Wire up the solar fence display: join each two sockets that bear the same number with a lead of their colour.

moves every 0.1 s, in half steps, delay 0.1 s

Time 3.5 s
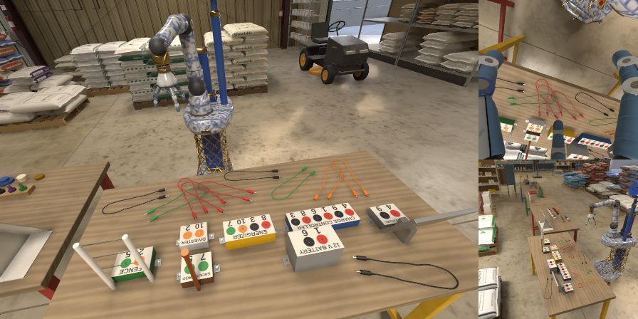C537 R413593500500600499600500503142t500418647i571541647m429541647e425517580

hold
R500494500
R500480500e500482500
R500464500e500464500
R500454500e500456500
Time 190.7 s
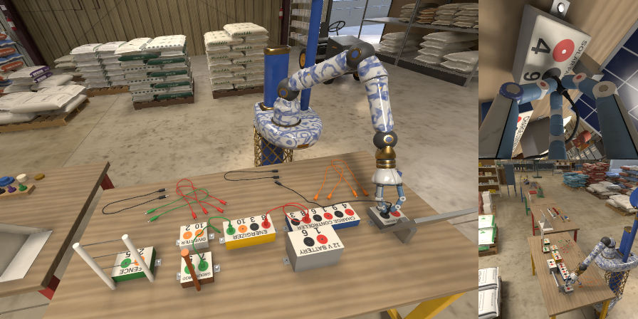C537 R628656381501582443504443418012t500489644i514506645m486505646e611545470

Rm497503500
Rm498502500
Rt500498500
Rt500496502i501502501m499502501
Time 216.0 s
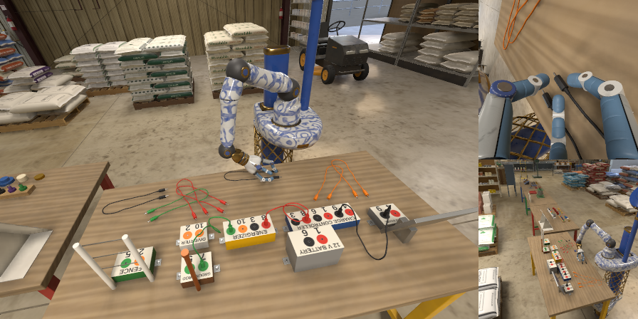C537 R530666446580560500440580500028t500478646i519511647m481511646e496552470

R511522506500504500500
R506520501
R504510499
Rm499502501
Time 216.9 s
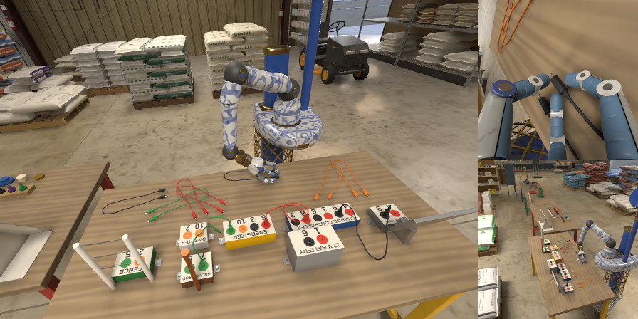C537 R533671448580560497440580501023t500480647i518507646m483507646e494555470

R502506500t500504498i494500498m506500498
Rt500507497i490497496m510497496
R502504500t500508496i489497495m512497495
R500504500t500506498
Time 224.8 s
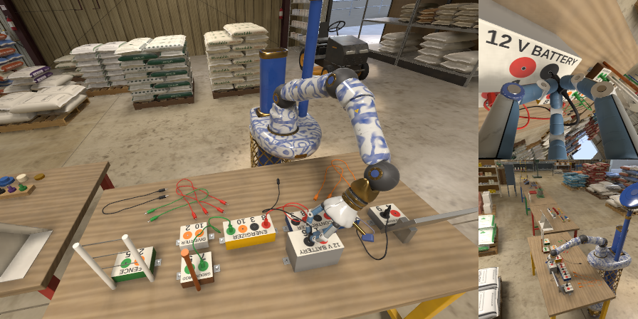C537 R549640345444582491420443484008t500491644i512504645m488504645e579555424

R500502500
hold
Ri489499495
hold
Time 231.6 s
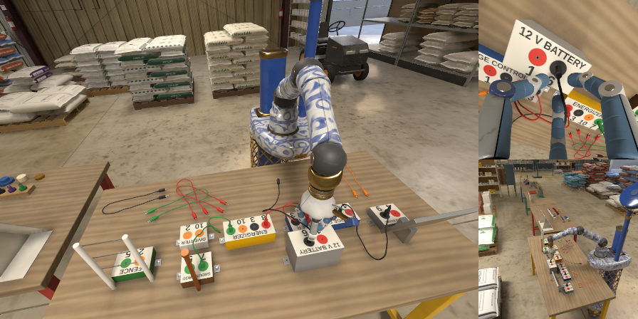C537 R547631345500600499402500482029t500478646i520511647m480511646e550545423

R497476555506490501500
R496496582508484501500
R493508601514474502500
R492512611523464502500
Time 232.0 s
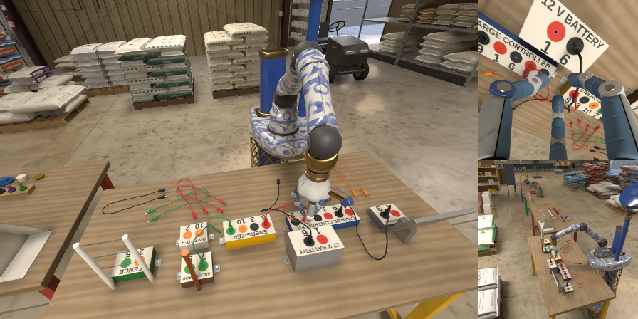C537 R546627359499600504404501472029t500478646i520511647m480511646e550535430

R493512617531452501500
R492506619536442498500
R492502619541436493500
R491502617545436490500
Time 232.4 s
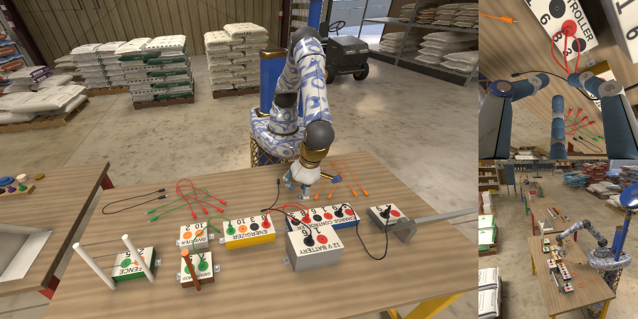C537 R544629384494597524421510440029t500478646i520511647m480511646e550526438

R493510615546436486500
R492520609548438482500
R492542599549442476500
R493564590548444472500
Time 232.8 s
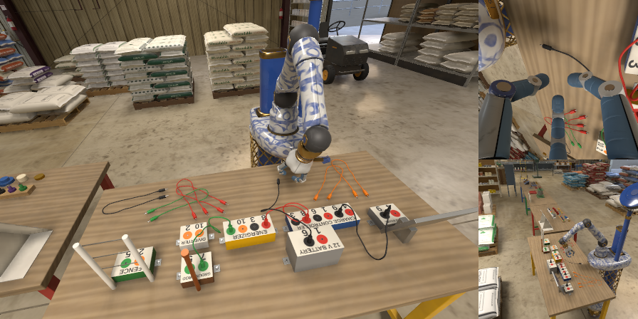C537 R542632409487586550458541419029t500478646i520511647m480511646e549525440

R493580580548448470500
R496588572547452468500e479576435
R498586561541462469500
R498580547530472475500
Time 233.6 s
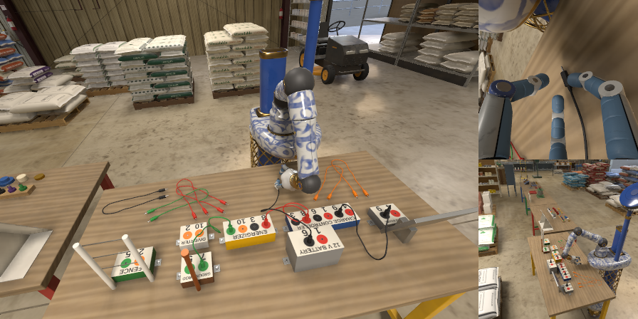C537 R540662433479560578515580442029t500478646i520511647m480511646e544551420

R500510500
hold
R500500500
hold
hold
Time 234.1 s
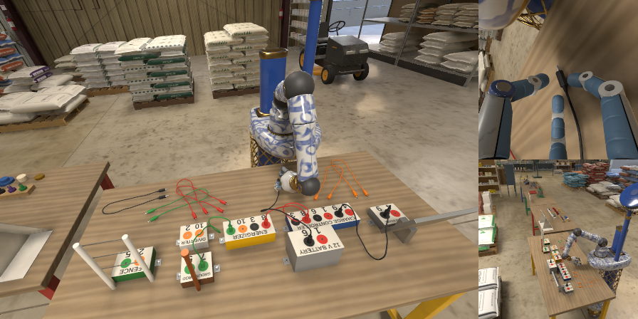C537 R540664433479560577515580442029t500478646i520511647m480511646e544553419

R494502503500512498500
R489506508498524498500
R486508513498534498500
R486510515500540500500
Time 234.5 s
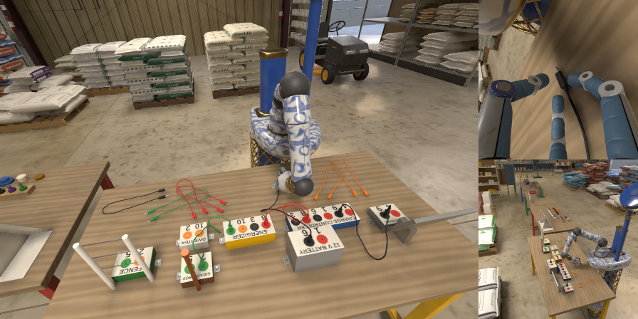C537 R539665434489561578509579440029t500478646i520511647m480511646e540553419

R486514515502536500500
R490518512502526500500
R495520509502514500500
R499518506
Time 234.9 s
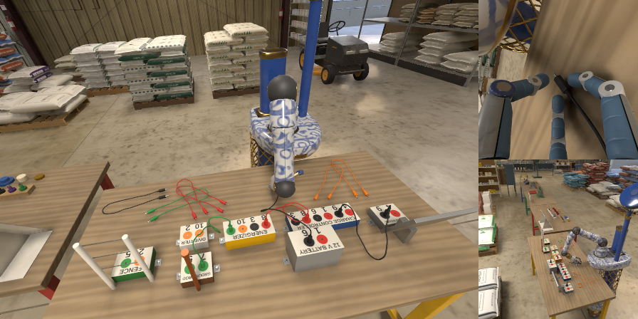C537 R537669437507560580495580440029t500478646i520511647m480511646e531556419

R499512504
Ri500502500m500502501
R500504502
Ri500505501m500505502
Rt500501500i499504501m500504502
R500504502t500506500i494500501m505501501
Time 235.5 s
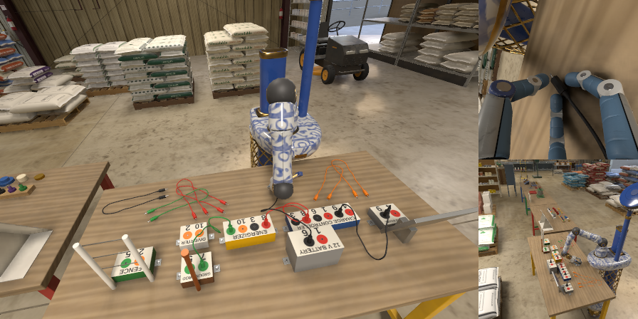C537 R537670437508560580494580440026t500478646i519508646m481507645e531558419

R500506502t500511500i490498501m509498501
R500506502t500502499i497502499m504501499
R500506500t500505498i492499497m509498497
Rt500506497i489497495m511497495
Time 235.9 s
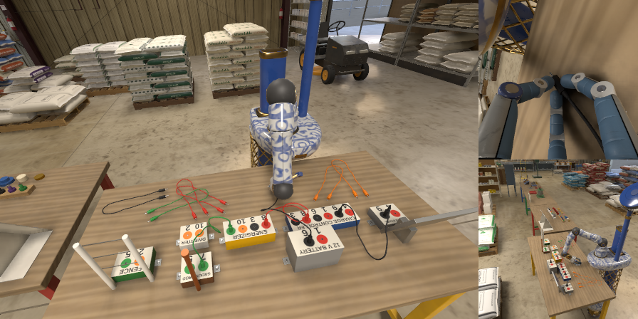C537 R537671437508560580494580440013t500485646i514504646m487504646e530558418

hold
R500502500i490499496
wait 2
R500500500
R500494500
R500486500
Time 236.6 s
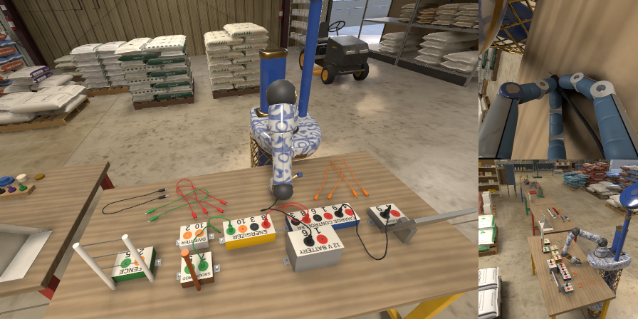C537 R537671437508560580494580441008t500489644i513503645m488502645e530559418

R500476500m511499495
R500472500t500501499
R500468500
R500466500
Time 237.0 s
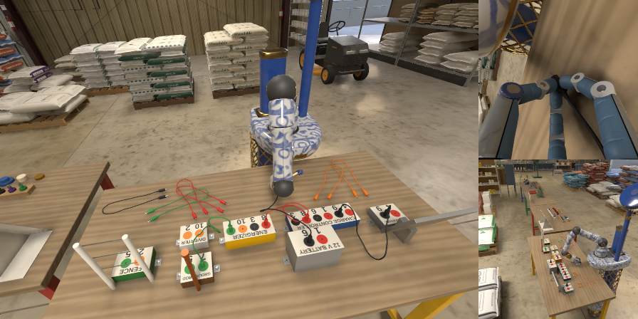C537 R537667437508560580494580440008t500490644i513503645m488503645e531555420

R500474500i489498495
R500488502500500500500
R500498500i489499495
hold
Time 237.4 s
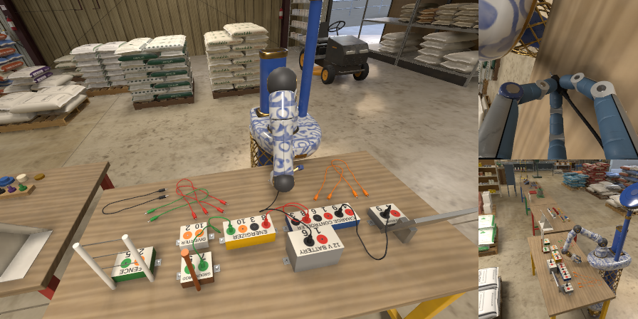C537 R537662437508560579494580440008t500490643i513503645m488503645e531550422

R500500500
R500494500
R502484498498500498500
R508474486487498494500
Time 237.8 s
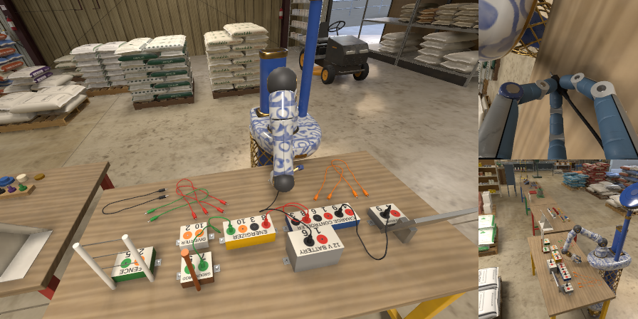C537 R537662437508560579494580440008t500490643i513504645m488503645e531550422

R513466471474494488500
R521464456458490481500t500500501m511499494
R528464440443488475500
R535466431433484475500
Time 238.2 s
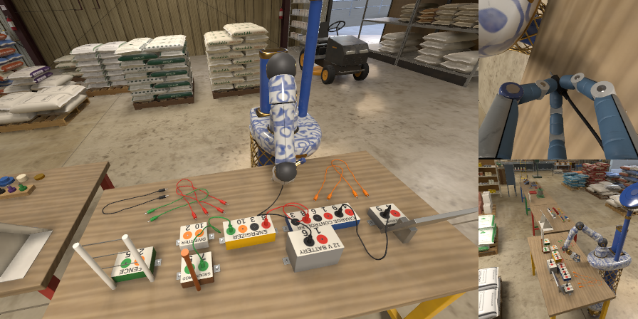C537 R540656431511573567504567426008t500490644i513504645m488503645e531539429

R538468427429482476500
R538468425429480478500
R537468421428478482500
R539470420427478486500
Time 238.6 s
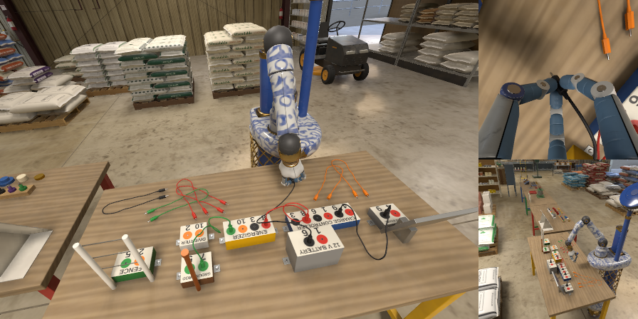C537 R548649414519595526524521405008t500490644i513504645m488503645e529524445

R541472420427478488500m512499495
R542470416430480492500
R542472414436482495500
R540482422449486497500
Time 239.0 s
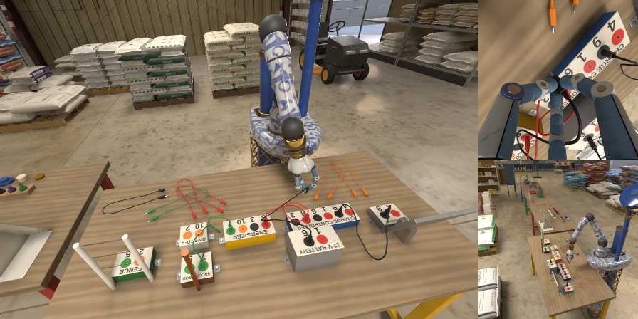C537 R557643395526594479539470413008t500490644i513504645m488504645e526518455

R533494433461490497500i489499495
R523514456475494498500
R512532476486498498500t500503498i489497495m511497495
R505542491
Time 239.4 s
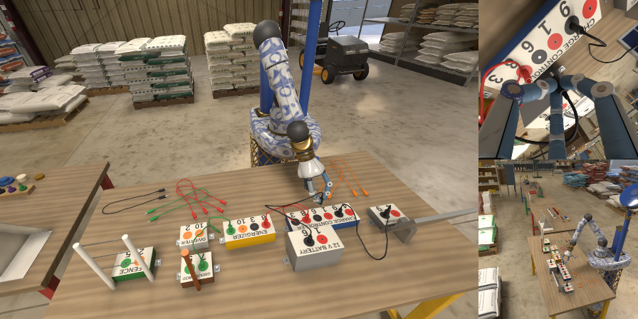C537 R564641381530585456545447429008t500490644i513504645m488504645e521522451

R502544498
R500534500
R500522502
R500510502
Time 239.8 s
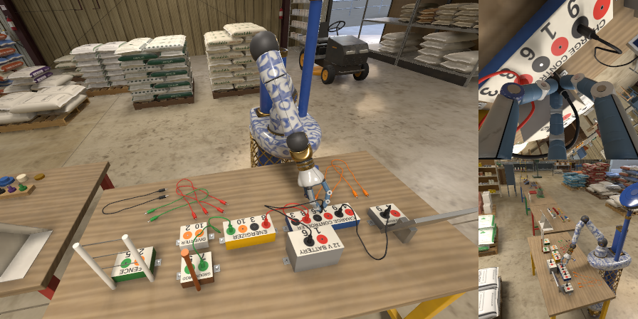C537 R565650380531583454545444430007t500491643i513504645m488503645e519529444

R500504500
hold
hold
R498504502498500502500
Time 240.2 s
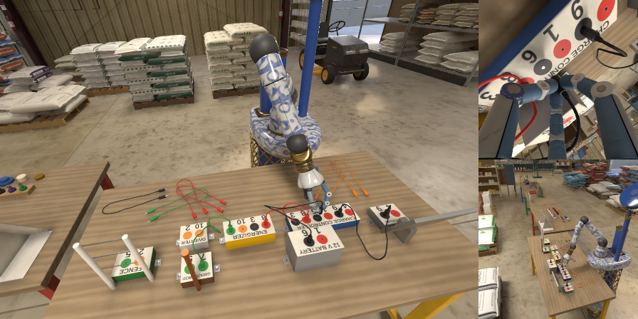C537 R565651380530583453545444430007t500491643i513504645m488503645e519530443

R497510505496500503500
R495514505496498503500
R494514503496500503500
R496510501498500502500
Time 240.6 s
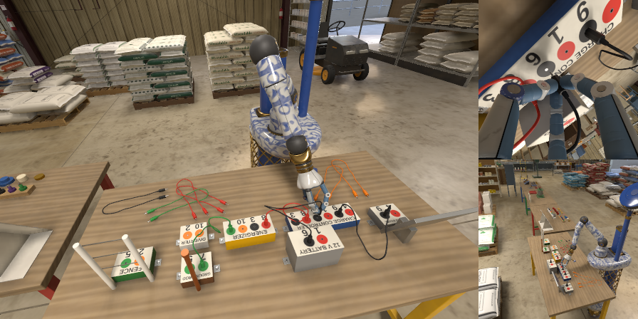C537 R564653381529583452546444431007t500491643i513504645m488503645e518531442

R500508502
R500510500
R500510500
R500506500
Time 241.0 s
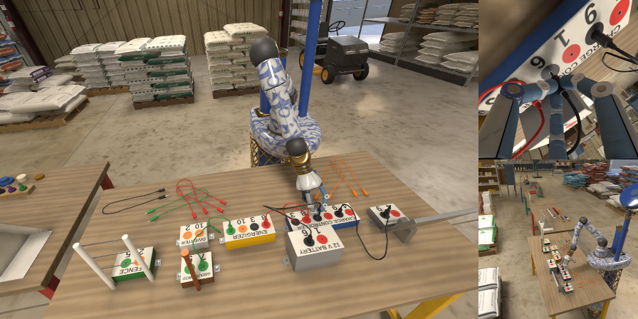C537 R563655381529583452547444432007t500491643i513504645m488503645e518532440

hold
hold
hold
hold
R500504500
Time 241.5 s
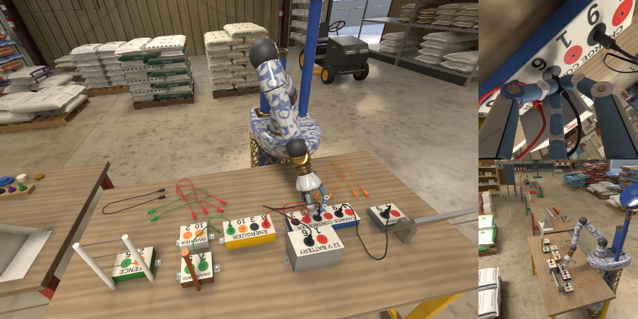C537 R563656381529583452547444432007t500491643i513504645m488503645e518533440

R500506500
R500506500
Rt500501500
hold
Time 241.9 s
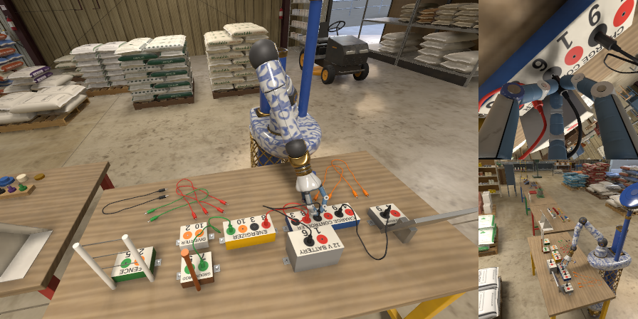C537 R563657381529583451547444432007t500491643i513504645m488504645e518533439

hold
Ri492498497m508498497
R500500500i497499499m503499499
Rt500499500i501500500m499500500
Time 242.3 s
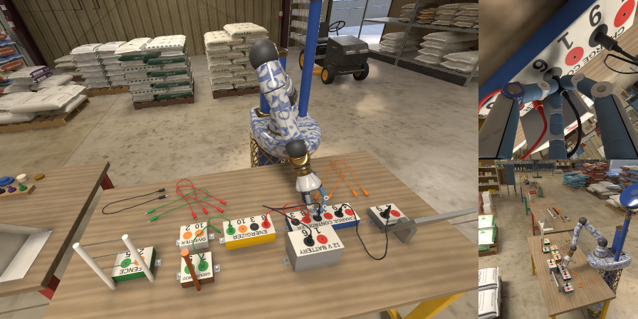C537 R563657381529583452547444432007t500491643i513504645m488504645e518533439

R500500500502500502500t500498500i501501500m499501500
R500498500514500508500t500497500i501501500m499501500
R502494498525500514500t500497500i502501500m498501500
R505488495534500519500t500496500i503502499m497502499
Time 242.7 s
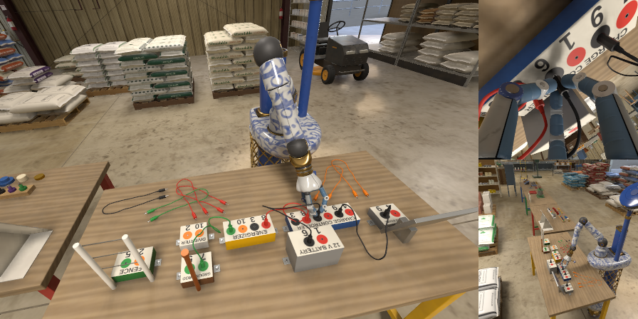C537 R563657381526587457549450429012t500489643i515505646m486504646e522531439

R507484493538502522500
R507482491541502524500i501501500m498502500
R505484491539502524500
R503486491536500522500
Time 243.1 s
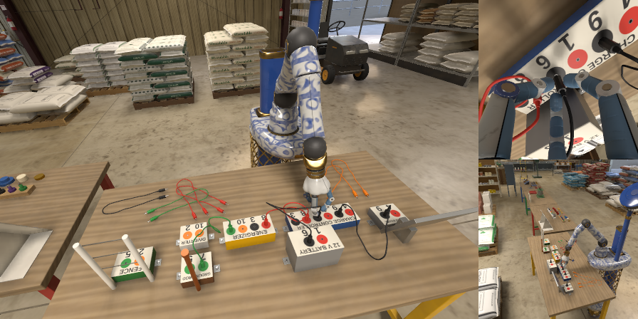C537 R564654380512598482554479419018t500486643i517507645m483506645e547526438

R503488493532500521500t500498501i500501500m499502501
R501492496518500513500t500496502i501502501m499503501
Rt500495502i501503501m498504501
Rt500496502m498504501
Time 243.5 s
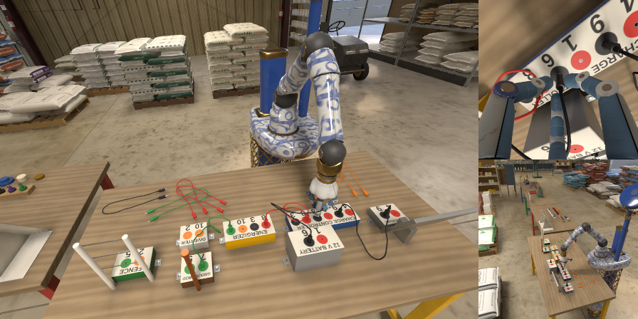C537 R564652379501600500555499417021t500483645i517508646m483508646e559530435

Rm498504501
Rt500501501i498500500m501501501
R502498498t500504500i496499500m504498500
R503496493t500505500i496498500m504497500
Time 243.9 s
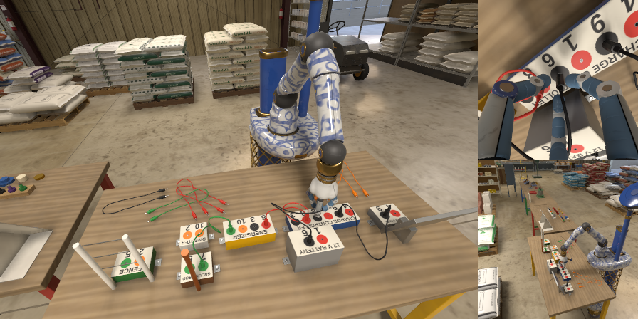C537 R564652379501600500555499417024t500481646i517509646m482511647e559530435

Rt500505500i496498500m505496499
R500500498t500504500i496498500m504497500
R500502500t500504500i496498500m504497500
R500504500t500505500i496498500m504498500
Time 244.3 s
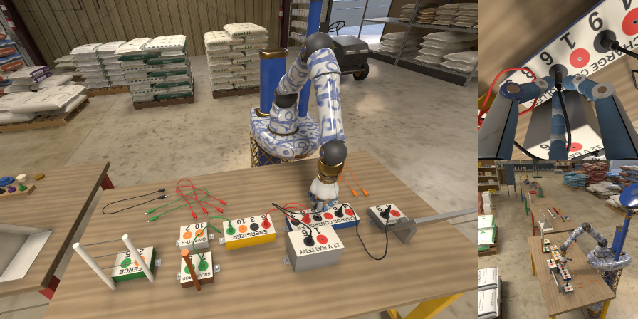C537 R565652379501600500555499417012t500487646i512507646m487507647e559530435

R500508500i496498500m505498500
R500514500t500505500i496497500m505498500
R500518500t500505500i501500500m501500500
R500522502t500503499i495498498m505498498
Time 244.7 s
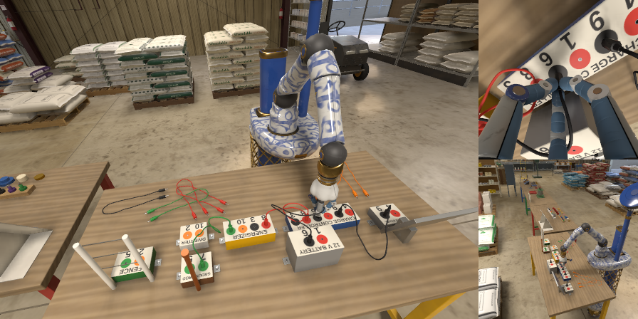C537 R565653378501600500555499417004t500491647i509505647m491505647e559531434

R500526500t500506496i491495495m509495495
R502526498
R502524500t500506497i491496496
R500520500
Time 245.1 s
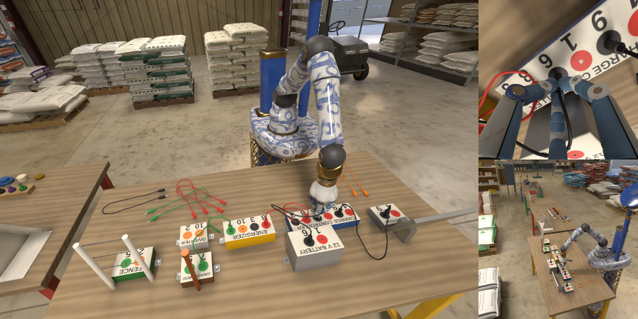C537 R565655379501600499555499417003t500491646i509504646m491504646e559532433

R500508500
R500496500
R500494500
hold
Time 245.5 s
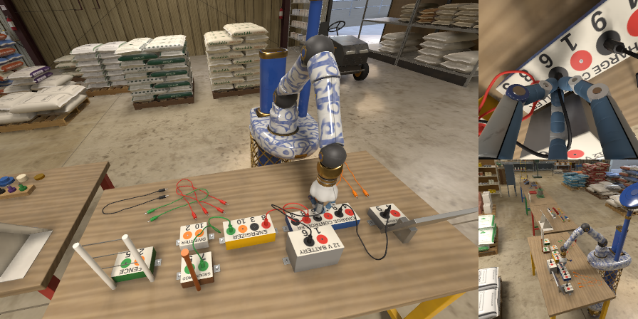C537 R565654379501600500555500417002t500492647i509504646m491504646e559532434

Rt500507496i490496495m509496495
Rt500508496i489495494m511495494
hold
Rt500503497i494498496m506498496
Rt500493499i503503499m496503499
Rt500487500i509507500m490507500
R500496500t500486501i510507501m489507501
R500498500t500492501m490507501
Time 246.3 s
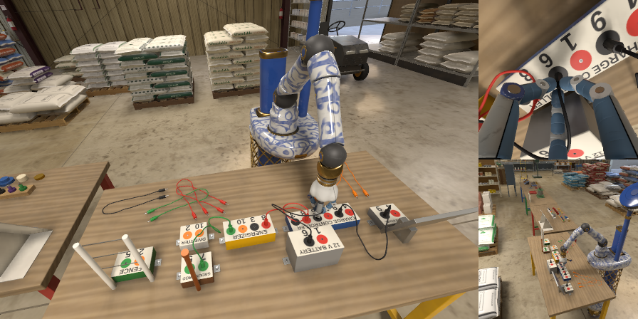C537 R565654379501600500555499417011t500486646i512506646m488506645e559532434

Rm493505501
Ri501501500
hold
hold
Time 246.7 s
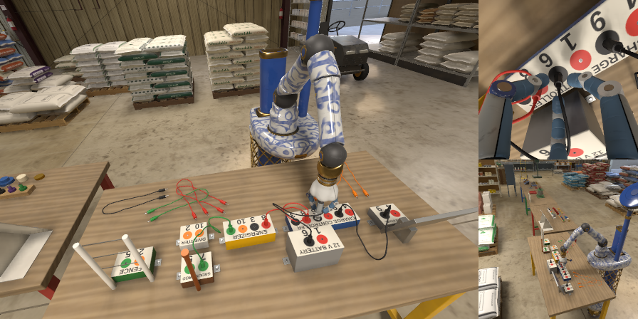C537 R565654379501600500555499417031t500478647i519511647m478513647e559532434

R500498500
R500490500m501500500
R500480500
R500464500m502499500
R503450504500498502500
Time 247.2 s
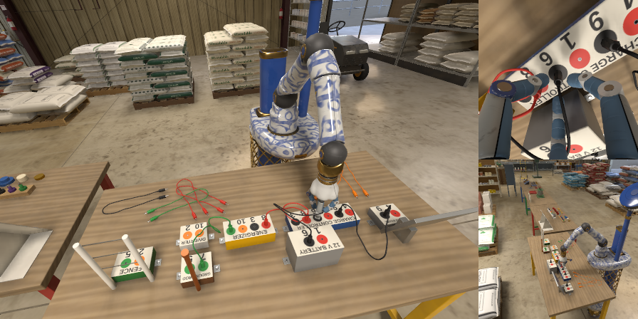C537 R565652378501600500555499417030t500478647i519511647m479513647e559530435

R516448511497490505500m502499500
R532458523491478508500
R557478539486460515500
R580496555484446523500
